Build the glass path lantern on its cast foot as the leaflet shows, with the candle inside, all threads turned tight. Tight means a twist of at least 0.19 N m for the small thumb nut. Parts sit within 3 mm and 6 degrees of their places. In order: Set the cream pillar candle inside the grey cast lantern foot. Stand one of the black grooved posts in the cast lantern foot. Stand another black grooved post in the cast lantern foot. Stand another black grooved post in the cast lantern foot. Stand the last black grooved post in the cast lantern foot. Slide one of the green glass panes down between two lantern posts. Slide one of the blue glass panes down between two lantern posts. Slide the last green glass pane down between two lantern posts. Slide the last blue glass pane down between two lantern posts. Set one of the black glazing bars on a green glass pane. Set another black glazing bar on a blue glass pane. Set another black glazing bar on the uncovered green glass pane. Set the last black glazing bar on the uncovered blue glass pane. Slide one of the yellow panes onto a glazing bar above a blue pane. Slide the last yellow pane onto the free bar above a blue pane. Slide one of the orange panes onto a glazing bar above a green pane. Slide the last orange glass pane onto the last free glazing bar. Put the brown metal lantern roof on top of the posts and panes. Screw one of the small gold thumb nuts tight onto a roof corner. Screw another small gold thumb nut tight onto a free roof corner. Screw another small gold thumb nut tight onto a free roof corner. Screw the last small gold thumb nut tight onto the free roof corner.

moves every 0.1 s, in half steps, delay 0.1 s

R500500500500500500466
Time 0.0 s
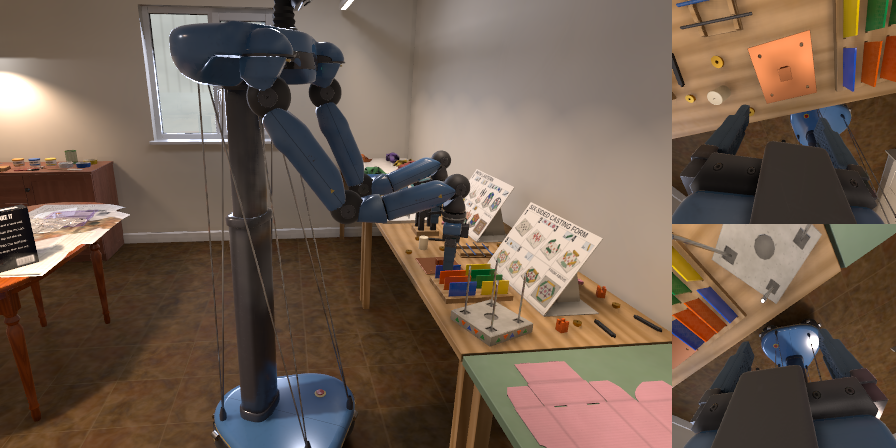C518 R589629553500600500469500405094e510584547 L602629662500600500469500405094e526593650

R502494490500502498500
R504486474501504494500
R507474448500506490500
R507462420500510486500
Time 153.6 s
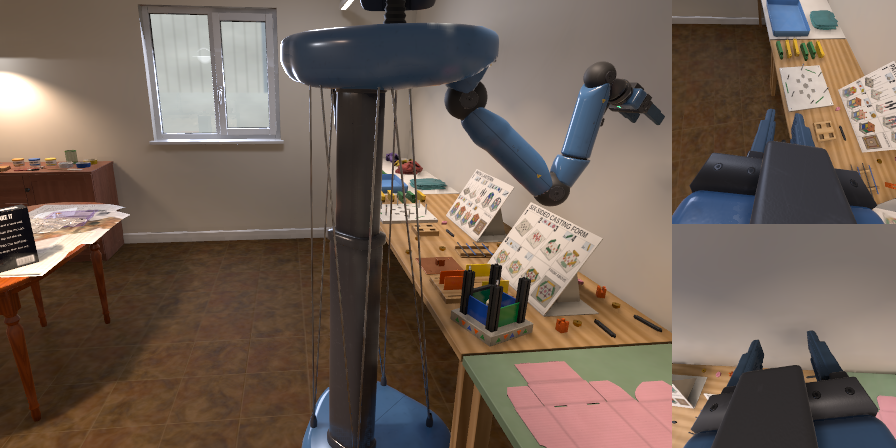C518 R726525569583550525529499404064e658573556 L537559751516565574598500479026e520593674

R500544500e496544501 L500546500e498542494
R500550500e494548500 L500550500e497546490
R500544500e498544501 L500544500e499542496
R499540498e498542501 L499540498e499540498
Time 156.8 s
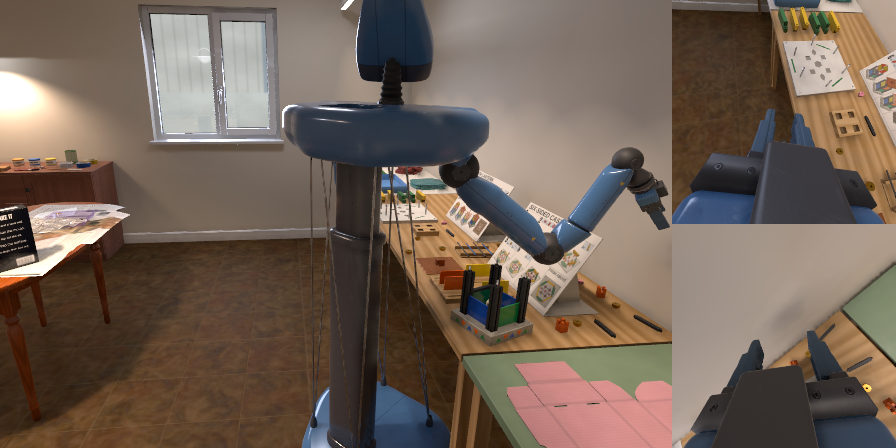C518 R744597553563578508458542419064e662617554 L537607751516565574598500479026e520641674

R517600448525574541500
R508606459517560543500
R499614473510542547500
R490618486506522548500
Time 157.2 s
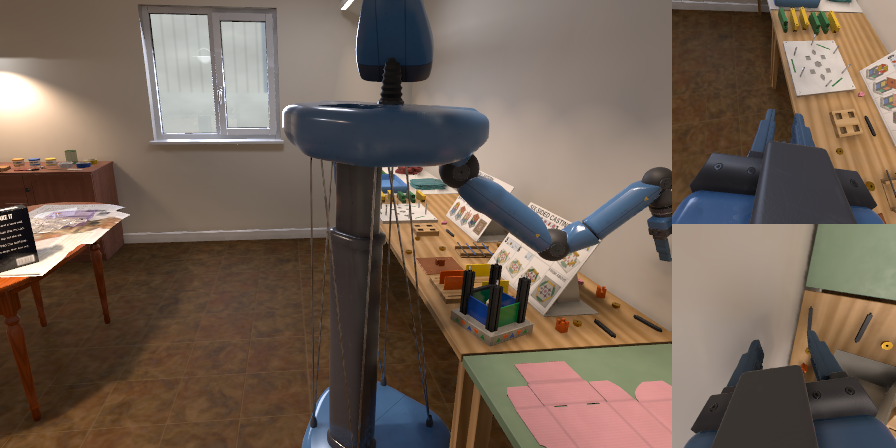C518 R748620542535594497413531463064e664613553 L537607751516565574598500479026e520641674

R484618496505508544500
R488616501504504532500
R492612502503502518500
R494600502
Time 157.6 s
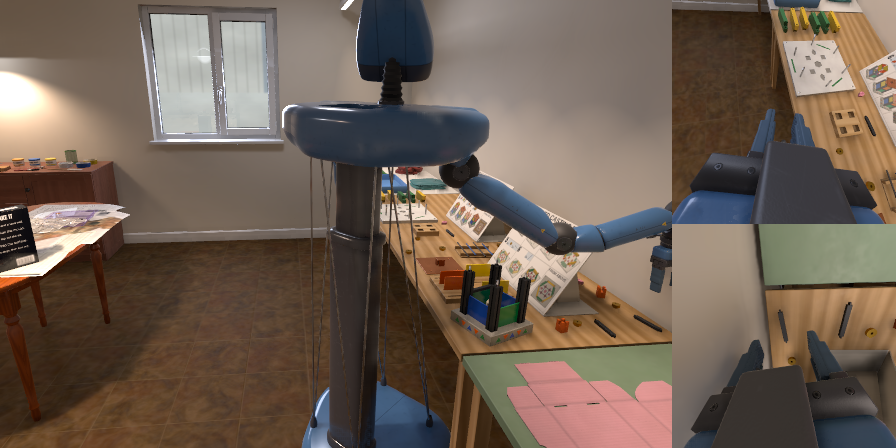C518 R746643540505600499404504474064e668608552 L537607751516565574598500479026e520641674

R498584499
R500560500
R500536500
R500516500
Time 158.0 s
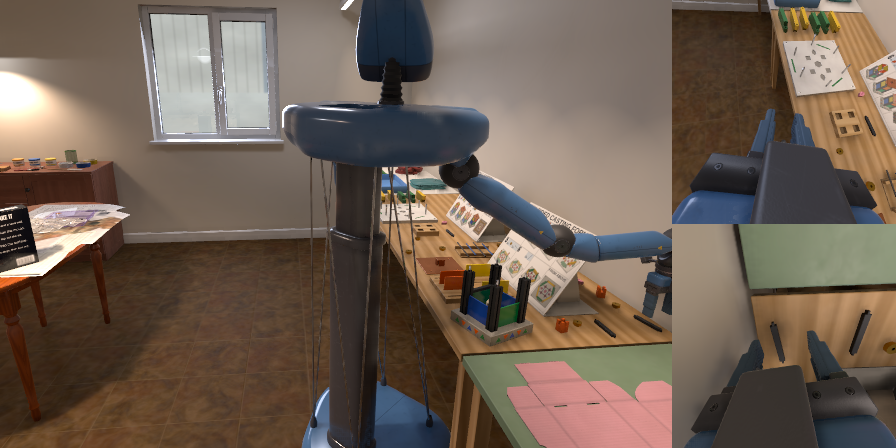C518 R745666540500600500403500474064e666611552 L537607751516565574598500479026e520641674

hold
hold
hold
hold
R496508507
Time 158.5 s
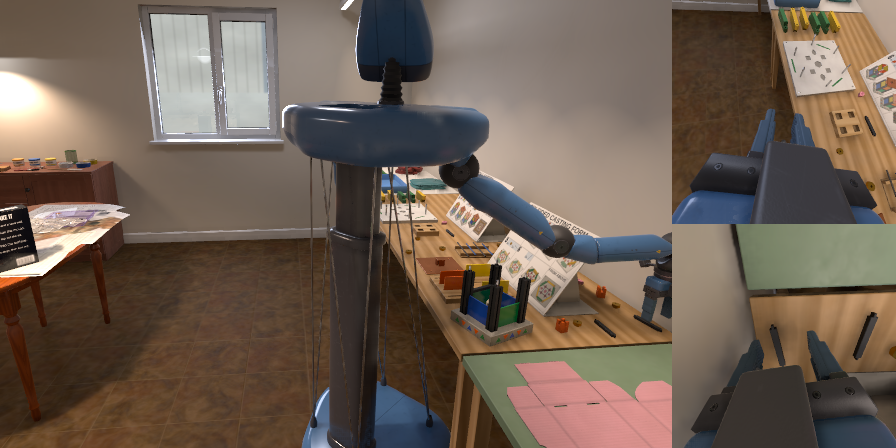C518 R745668540500600500403500474064e666611552 L537607751516565574598500479026e520641674

R492520517501498502500
R491534515
R494542508
R497540503
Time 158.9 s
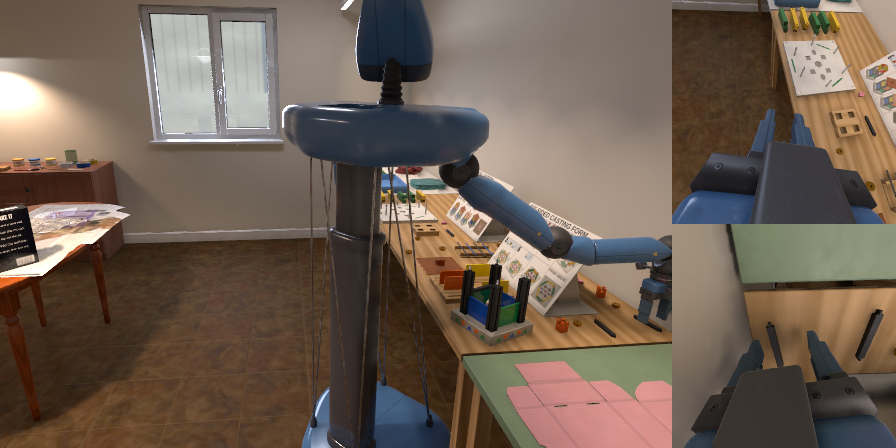C518 R744672543499600500404499473064e665612553 L537607751516565574598500479026e520641674

R500528500
R500512500
hold
hold
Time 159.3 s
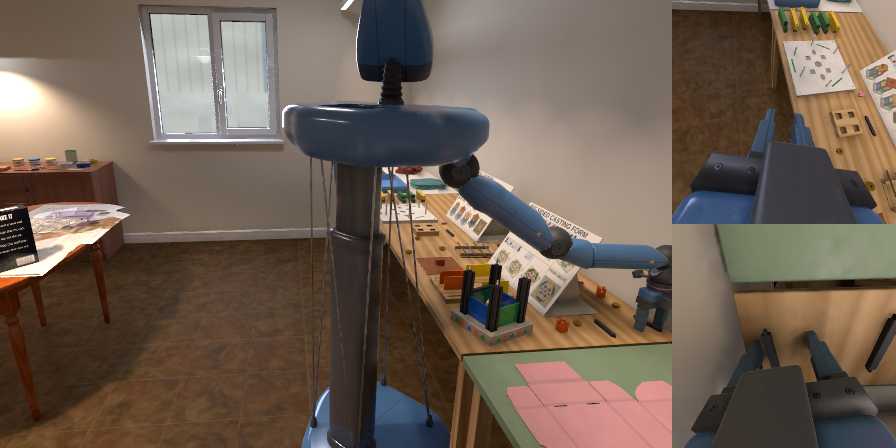C518 R744679543499600500404499473064e665613554 L537607751516565574598500479026e520641674

R500500500499500498460
R499500498499500498460
R499502498500500500460
hold
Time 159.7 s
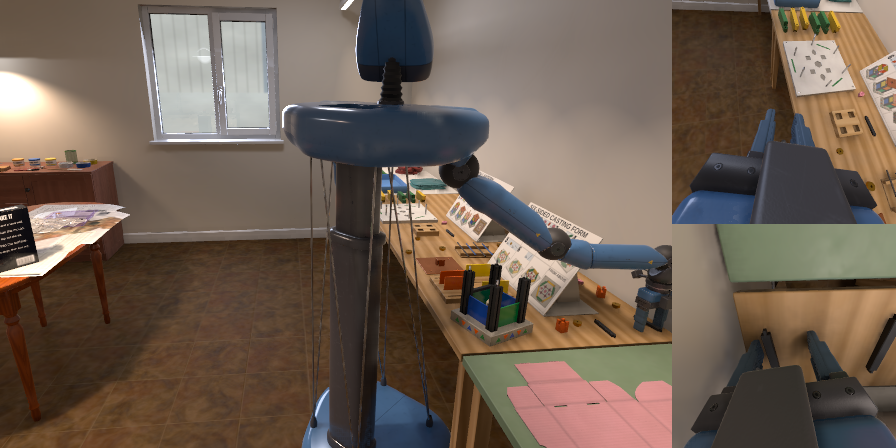C518 R743679543500600500404500473064e664613554 L537607751516565574598500479026e520641674

hold
R500498500500500500460
R500498500500500500463
hold
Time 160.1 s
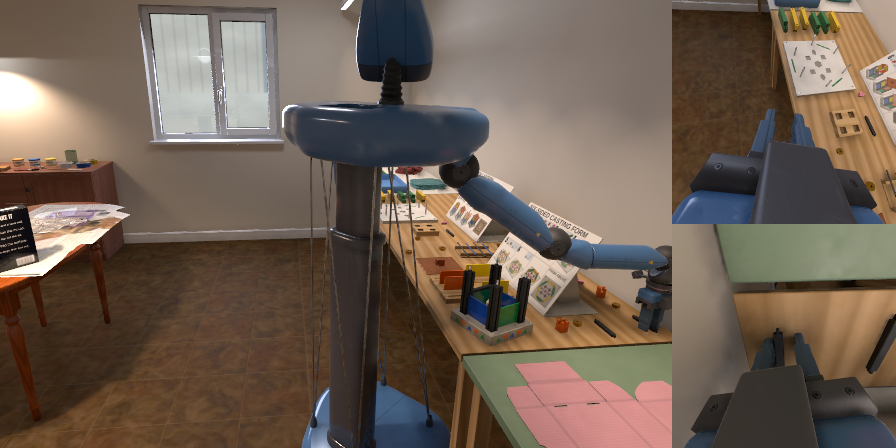C518 R743679543500600500404500473024e665613554 L537607751516565574598500479026e520641674

R500500500
hold
hold
hold
hold
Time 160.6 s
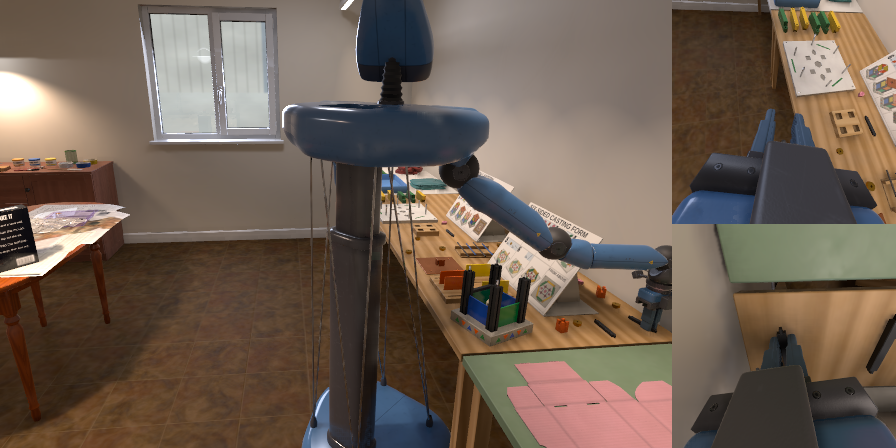C518 R744679543500600500404500473012e665613554 L537607751516565574598500479026e520641674

hold
hold
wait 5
R500484500
R500466500
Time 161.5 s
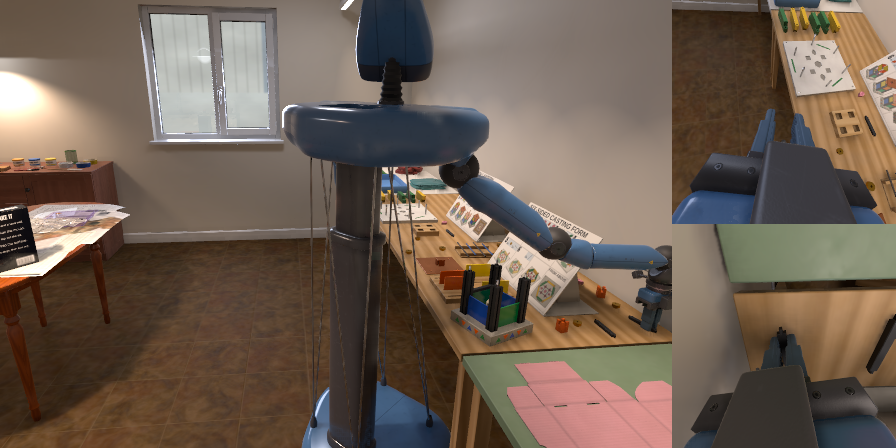C518 R744678543499600500404499473011e665613554 L537607751516565574598500479026e520641674

R498444499
R497424495
R493410487
R488410478
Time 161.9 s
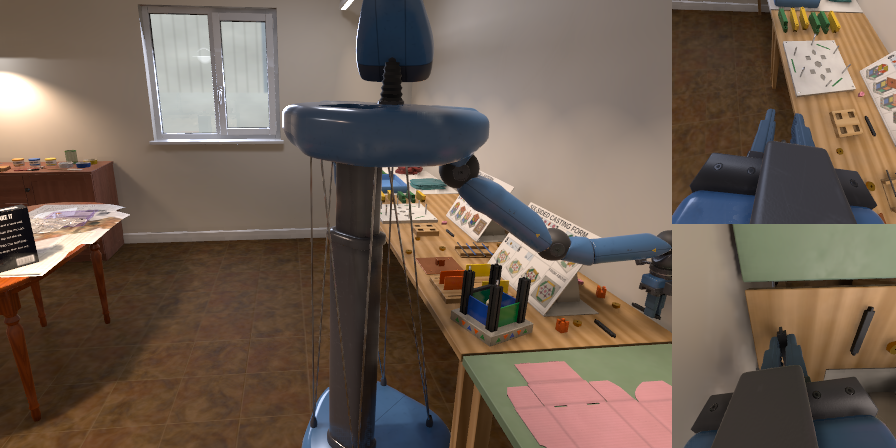C518 R743664542500600500404500473011e664614553 L537607751516565574598500479026e520641674

R483434467
R479460460
R472490449
R468512440
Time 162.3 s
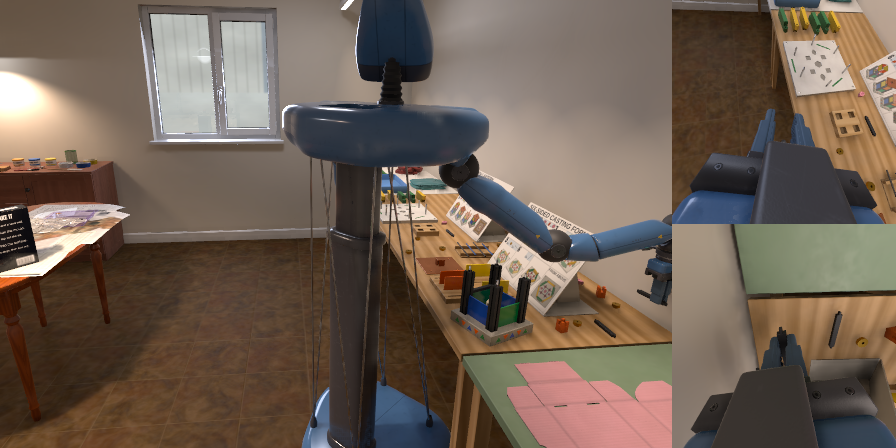C518 R739652534500600500404500473011e664614550 L537607751516565574598500479026e520641674

R465524437
R466528441
R476522455
R487514472
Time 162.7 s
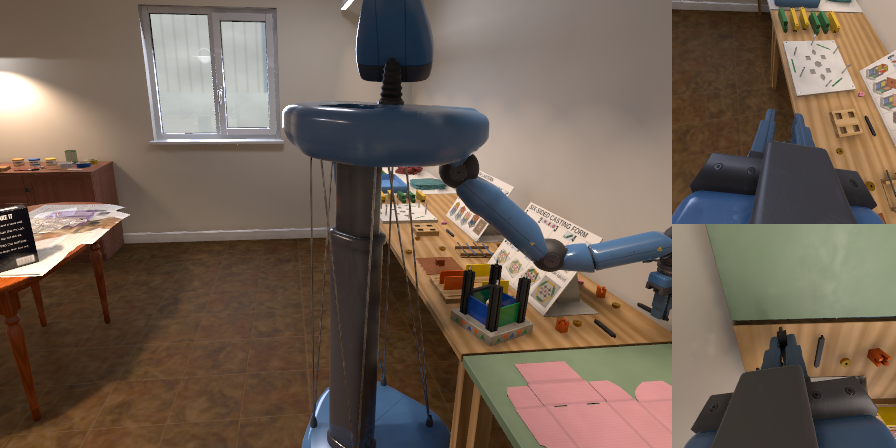C518 R732657521500600500404500473011e658618544 L537607751516565574598500479026e520641674

R493506489
R498502499
hold
hold
R500498500 L500498500
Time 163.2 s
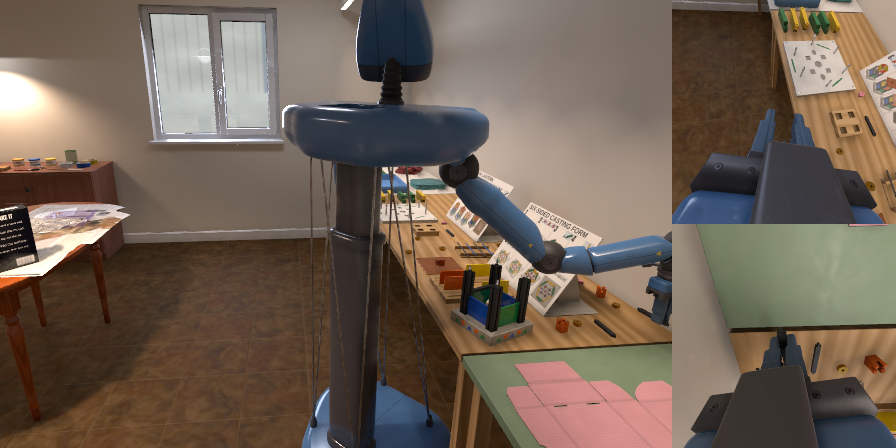C518 R730658519500600500404500473011e657620542 L537607751516565574598500479026e520641674

R500490500e500490500 L500490500e501492502
R500476500e500476500 L500478500e500478500
R500462500e500464500 L498464501e500464500
R500450500e502458499 L498452499e502456508
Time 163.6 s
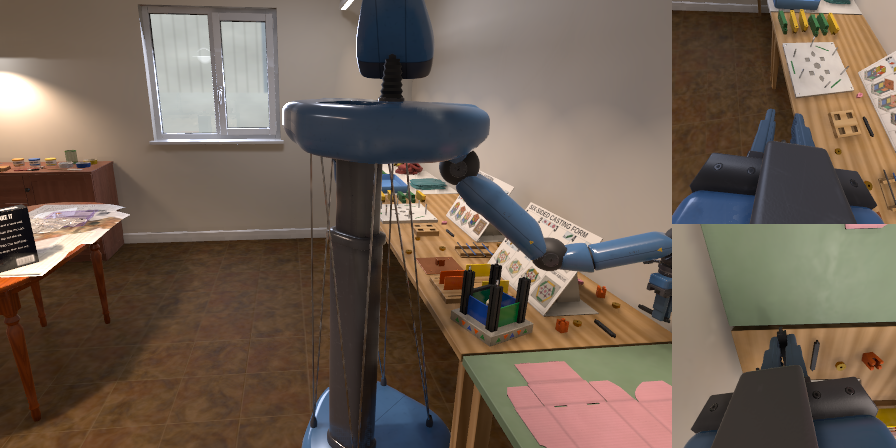C518 R731656519500600500404500473011e657617542 L537604751516565574598500479026e520639675

R500448500e502458499 L499448498e503454512
R500458500e500460500 L500456500e501458504
R500462500e500460500 L501460502e500460500
R498460501e500460500 L500462500e499460498
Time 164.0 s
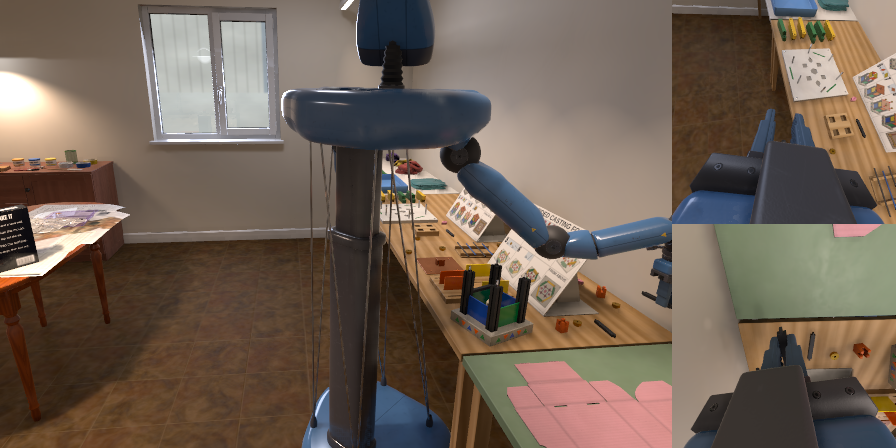C518 R731644519500600500404500473011e657608542 L537593751516565574598500479026e521629676

R498458501e500460500 L500460500e500460500
R499460498e500460500 L498460501e500460500
R499466498e500462500 L498466501e498464494
R500478500e496466501 L500478500e496472485
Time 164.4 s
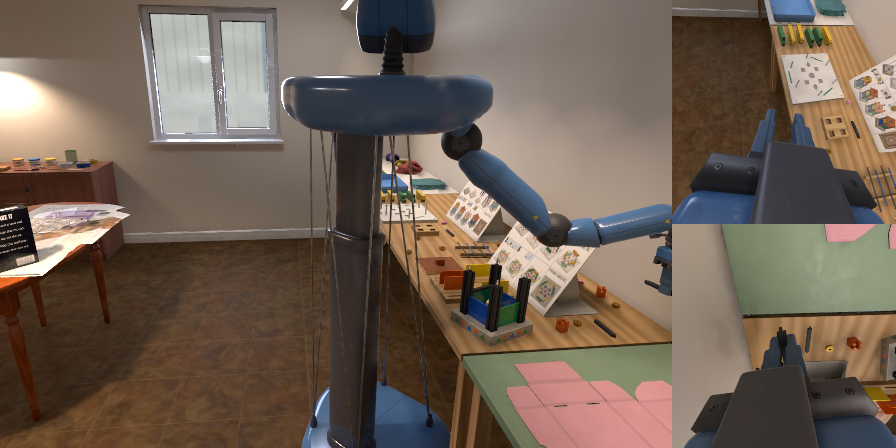C518 R731635519500600500404500473011e657599542 L537584751516565575598500479026e521620676

hold
L499498498
hold
R500496500
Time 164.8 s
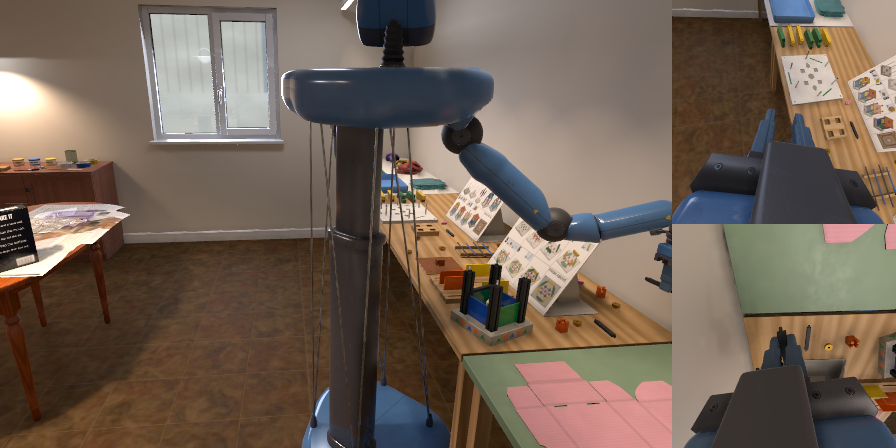C518 R730634519500600500404500473011e657595542 L537582751516565574598500479026e520617674

hold
B500501500
B502505497
B506512493
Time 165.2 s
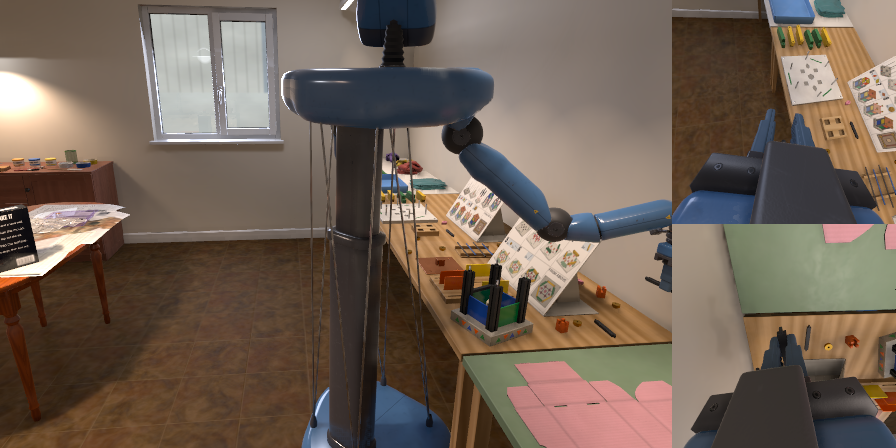C518 R730633519500600500404500473011e657595542 L537582751516565575598500479026e520616674

B510520489
B513528485
B516535481
B519541478
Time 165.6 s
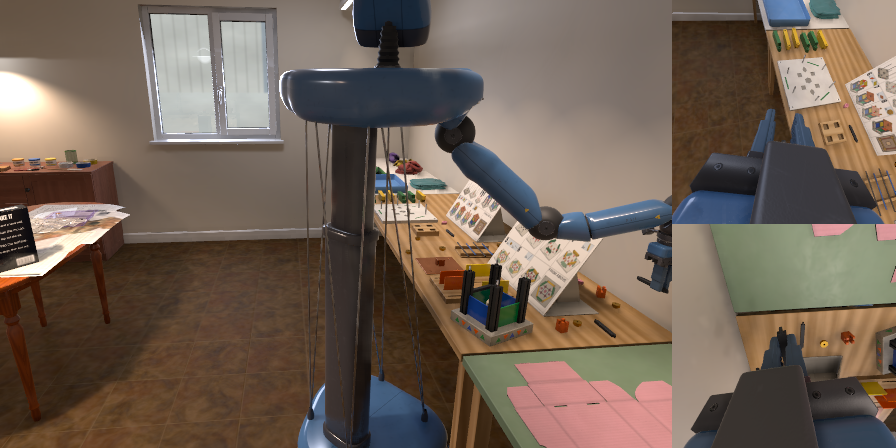C518 R724634521499600500403499477011e652595547 L539582761519565574597500475026e520616683

B522545475
B524550472
B526554470
B528557469
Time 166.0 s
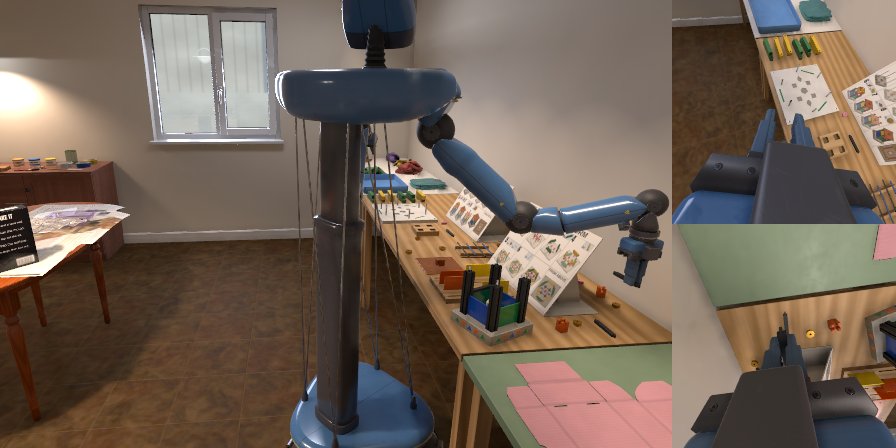C518 R709633528500600500401500485011e641595559 L545582782525565572594500467026e519616705

L500502504 B530559467
B530560466
B530561466
B530561466
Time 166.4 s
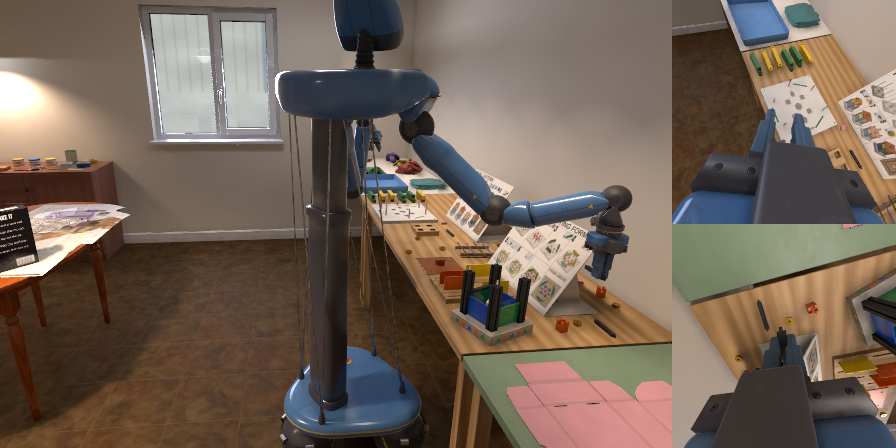C518 R692633539500600500400500495011e627595576 L555582809532565569591500458026e521616734

B530560466
B528557468
B527554470
B525550472
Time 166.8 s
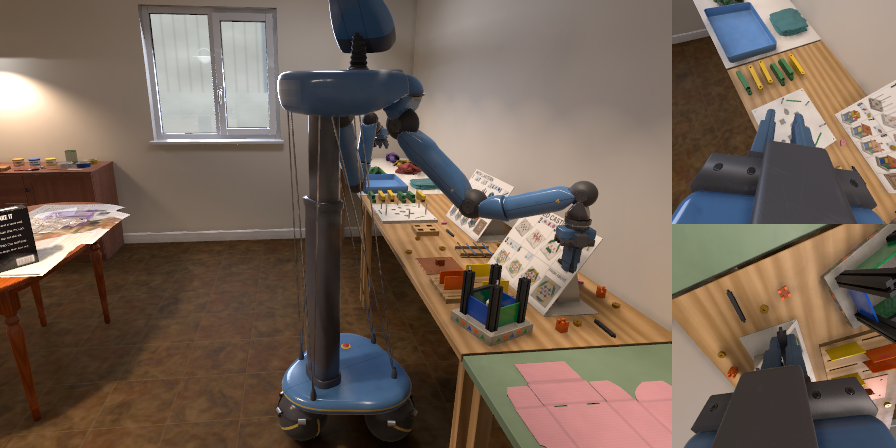C518 R676633552500600500400500506011e616595595 L568582834539565565586500448026e527616763

B522545474
B519540477
B516535481
B513528485
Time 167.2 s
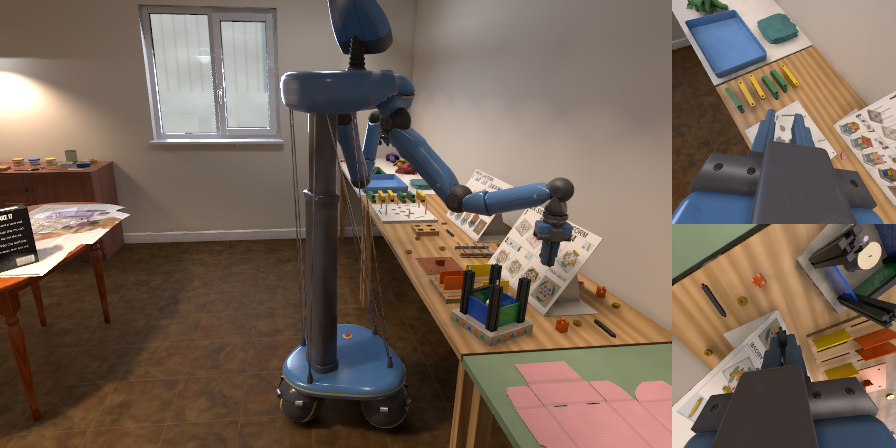C518 R666633562500600500401500513011e608595611 L579582852544565562581500442026e533616785

B509521489
B506513493
B503506497
hold
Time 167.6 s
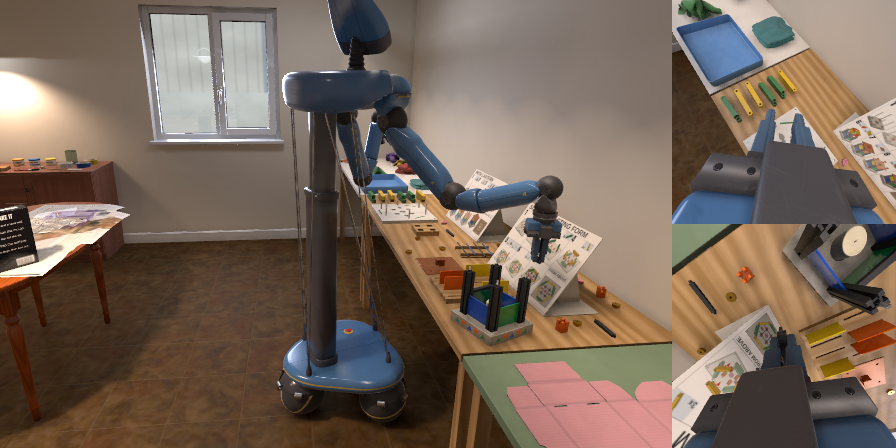C518 R661633567500600500401500516011e605595618 L584582859546565560580500440026e536616795

hold
hold
hold
hold
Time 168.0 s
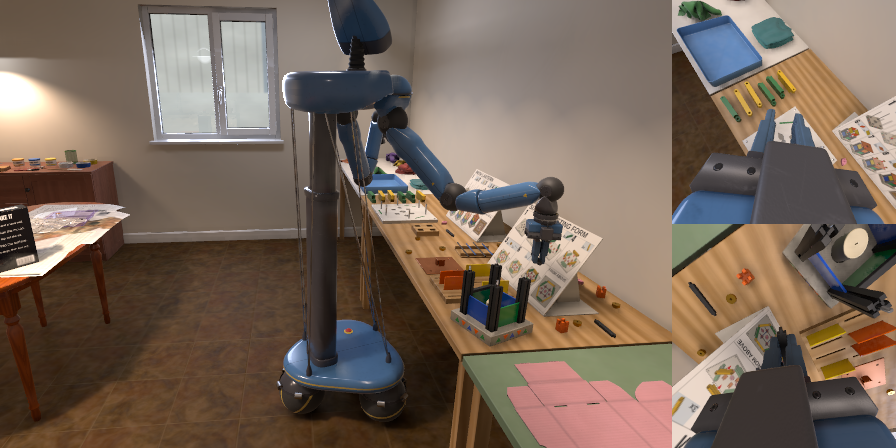C518 R661634565500600500401500516011e605595618 L584582857546565561580500440026e537616795

hold
hold
hold
hold
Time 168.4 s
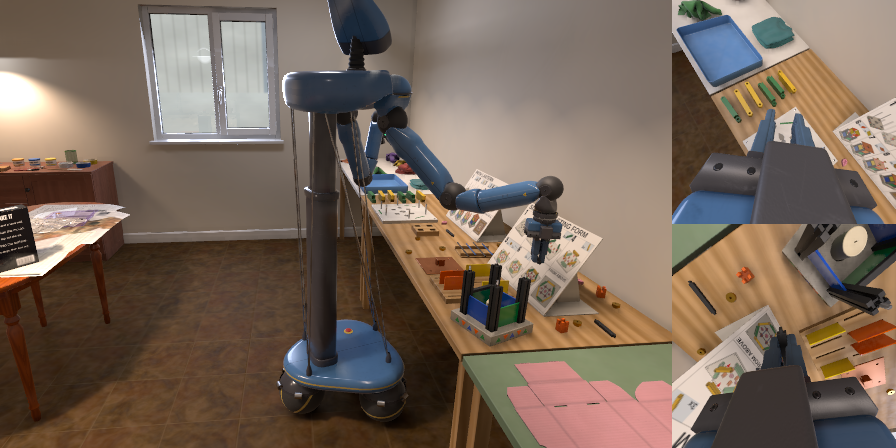C518 R661633566500600500401500516011e605595618 L584582858546565561580500440026e536616796

R490492490500494500500
R478482482497486500500
R460470468491476495500
R445460455484466493500
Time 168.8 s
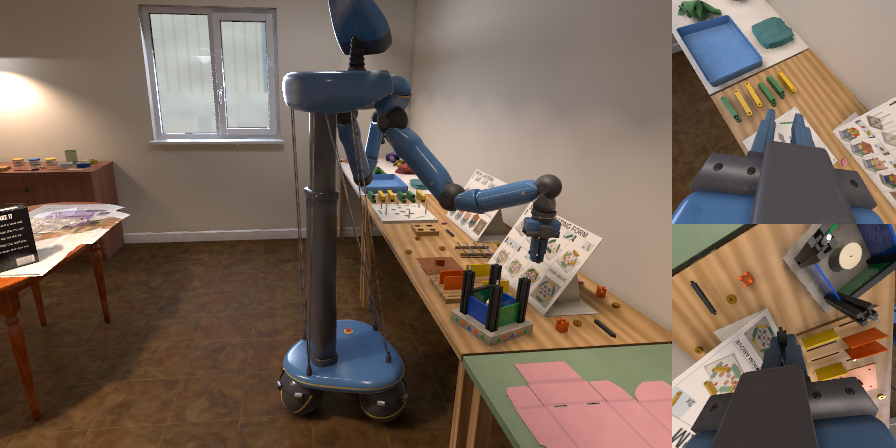C518 R658631563500600498400501509011e604595617 L584582858546565561580500440026e537616796

R433454444478460492500
R430454441479456494500
R440470449484456500500
R451488460491460505500
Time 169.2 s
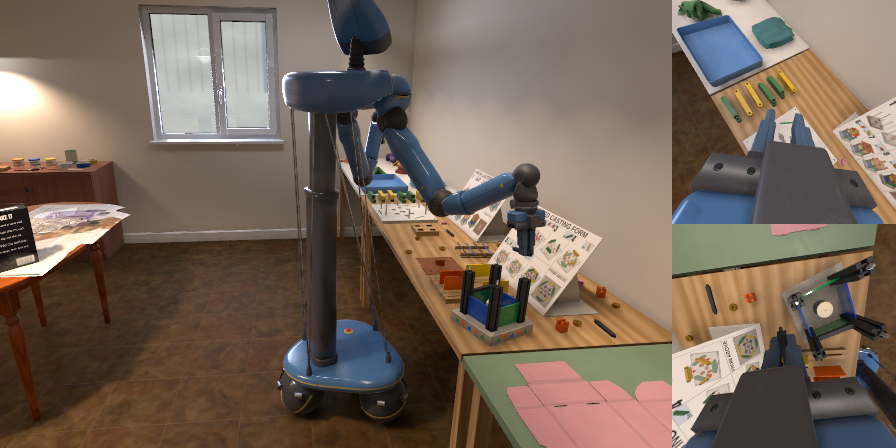C518 R644621551509598485403505477011e595600616 L584582858546565561580500440026e537616796

R468512477501470507500
R482528491508478509500
R492532496510488510500
R497526500509496508500
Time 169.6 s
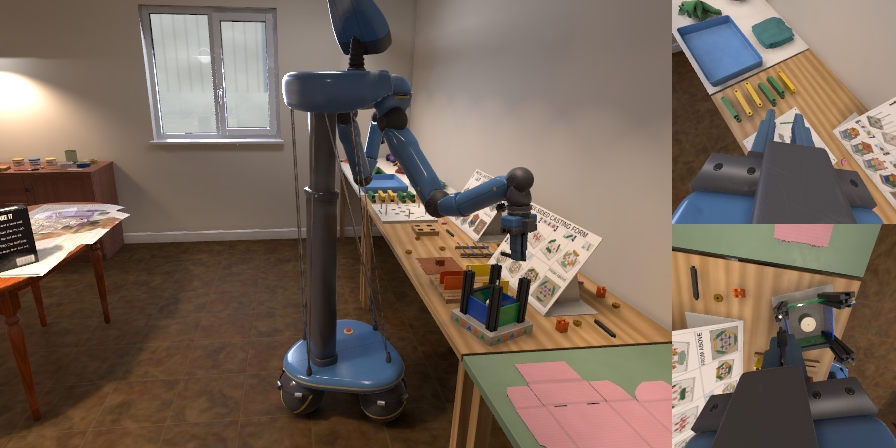C518 R637625547506599488410501457011e591600613 L584582858546565561580500440026e536616796

R498514501507500505500
hold
hold
hold
hold
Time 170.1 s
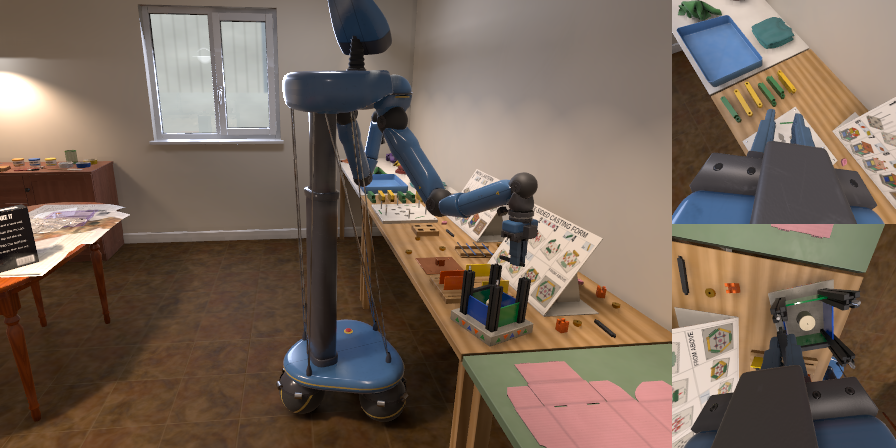C518 R637627547503600492410500456011e592598612 L584582858546565561580500440026e537616796

R503512500
R504526502
R501528502500498500500
R500524500
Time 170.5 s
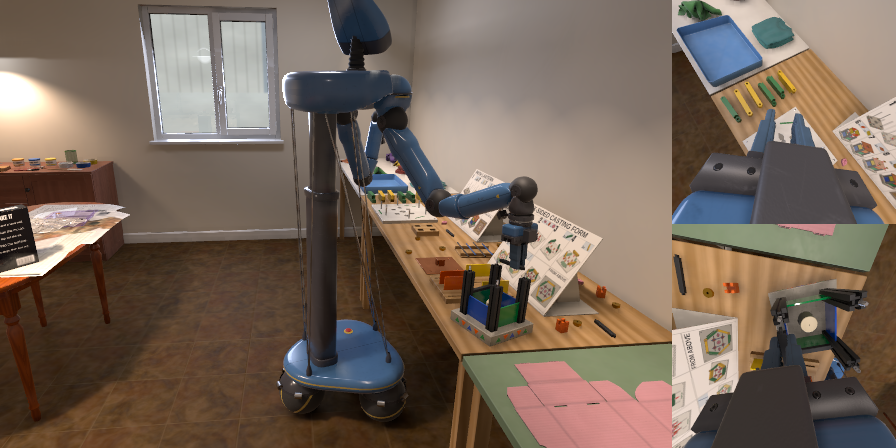C518 R638631547503600493410500456011e592599612 L584582858546565561580500440026e537616796

R500520500
R498516501
R498510504
R498508504503500500500
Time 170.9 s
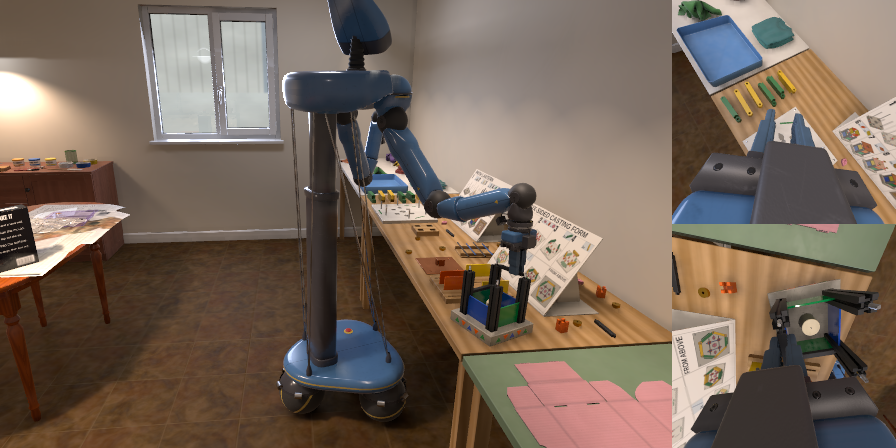C518 R637635547503600492410500455011e591600613 L584582858546565561580500440026e537616796

R498508501507500502500
R499510498509500505500
R500516500509500505500
R502516499507500505500
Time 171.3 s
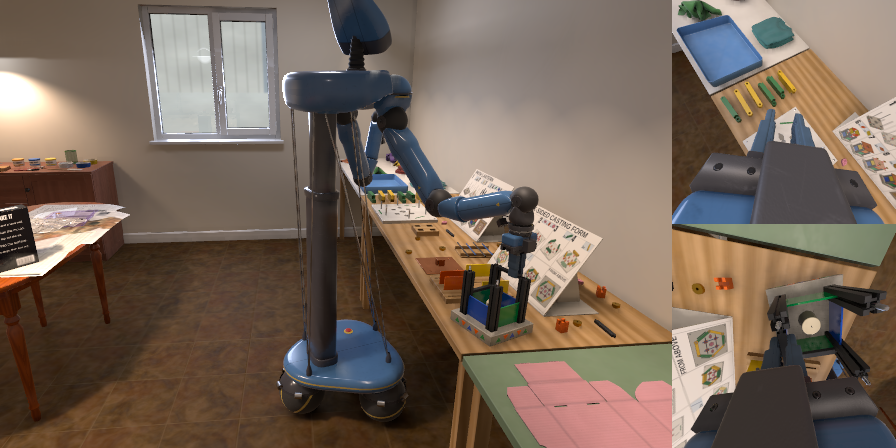C518 R637638547501600498410500455011e592599612 L584582858546565561580500440026e537616796

R500510500
hold
hold
hold
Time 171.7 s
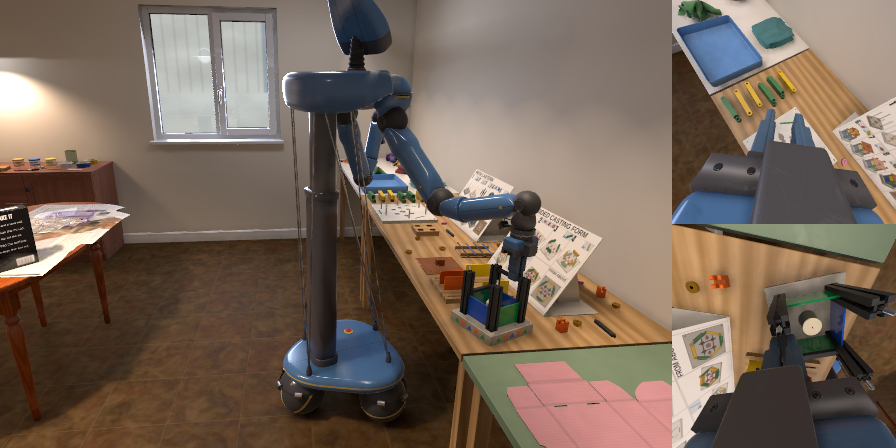C518 R637640547499600500410499456011e592598611 L584582858546565561580500440026e537616796

R500510500
R500526500
R500542500
R500552500
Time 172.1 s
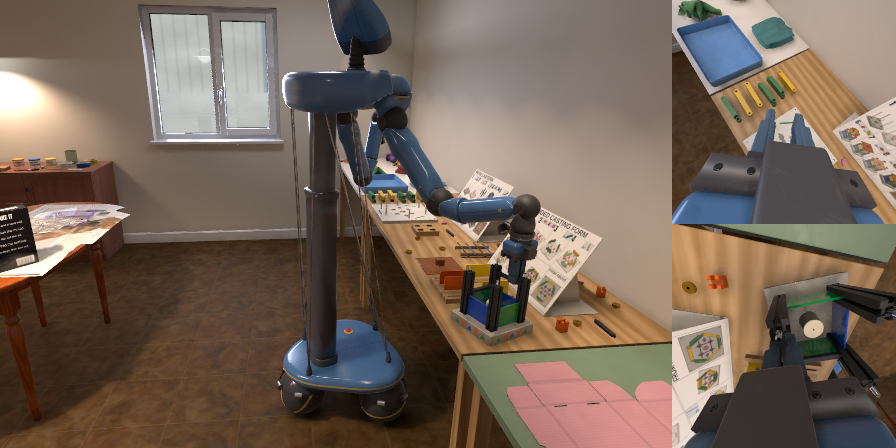C518 R637644547499600500410499455011e592598611 L584582858546565561580500440026e537616796

R500548500
R500536500
R500522500
R500514500
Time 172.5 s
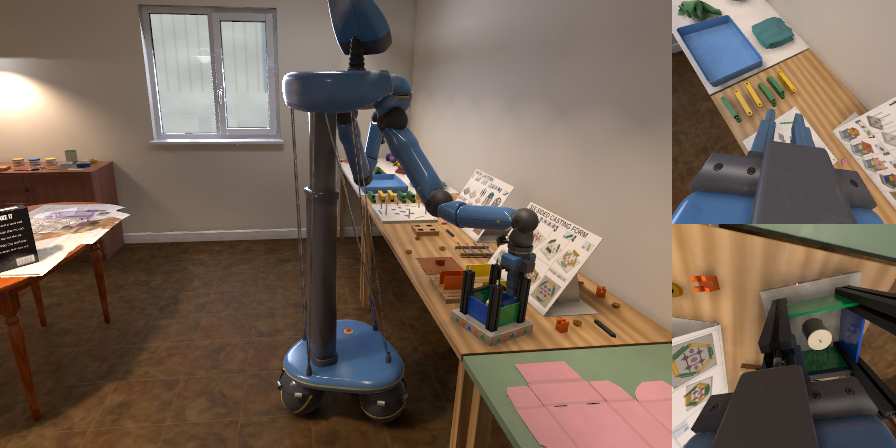C518 R637653547499600500410499455011e592599612 L584582858546565561580500440026e537616796

R498510501
hold
hold
R498508501503500500515
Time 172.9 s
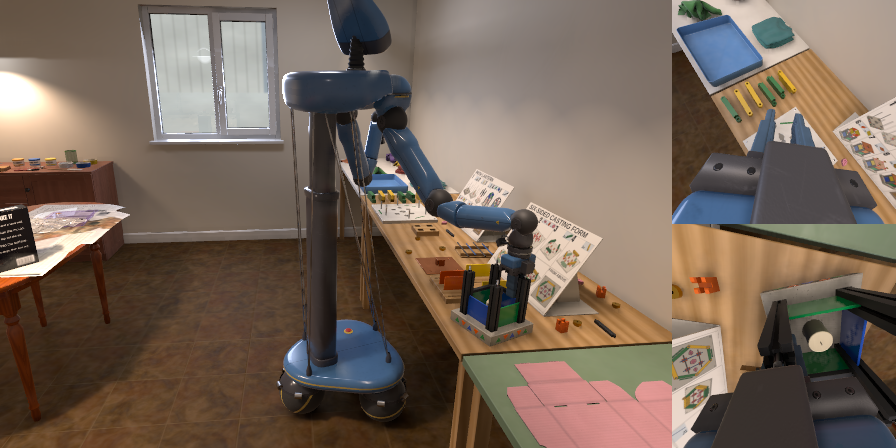C518 R638653547500600499410499455011e592599612 L584582858546565561580500440026e536616796

hold
hold
hold
hold
